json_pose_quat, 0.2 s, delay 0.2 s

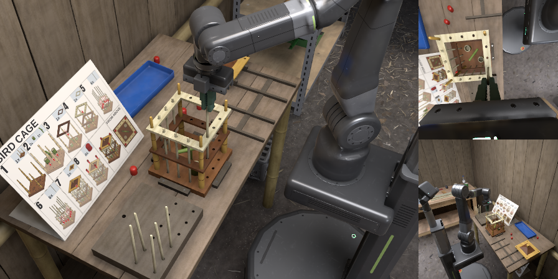R 387 186 278, 0 2 -100, -100 1 0, 6. Base. Camera 10 929 1081, 30 -60 -75, -89 -45 0
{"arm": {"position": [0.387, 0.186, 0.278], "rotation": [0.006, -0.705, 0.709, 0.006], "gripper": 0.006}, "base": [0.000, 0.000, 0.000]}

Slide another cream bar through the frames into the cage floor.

{"arm": {"position": [0.386, 0.186, 0.225], "rotation": [0.007, -0.705, 0.709, 0.006], "gripper": 0.000}}
